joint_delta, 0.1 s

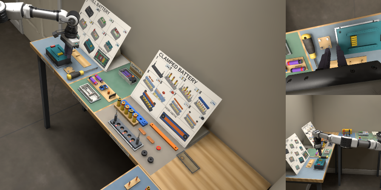R joints -29 103 95 70 -110 -96 -43, 825 -74 87, -15 -1 -99, -3 100 0, 18. Torso joints 567. Base. Camera 144 -1223 1111, 56 46 -69, 74 -65 17

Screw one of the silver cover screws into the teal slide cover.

R482504493544515549235500 B500500500
